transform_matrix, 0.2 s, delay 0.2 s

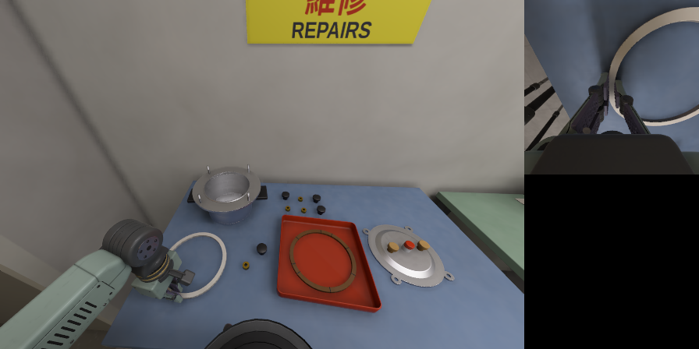R 431 221 22, 0 0 -100, 97 -25 0, 7. Base. Camera 242 -4 561, 79 -4 -61, -5 -100 0
matrix: 0.246 0.969 -0.003 0.431 0.969 -0.246 0.001 0.221 0.000 -0.003 -1.000 0.022; gripper: 0.007
base: 0.000 0.000 0.000

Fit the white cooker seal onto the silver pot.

matrix: 0.246 0.969 -0.001 0.440 0.969 -0.246 0.002 0.219 0.002 -0.001 -1.000 0.076
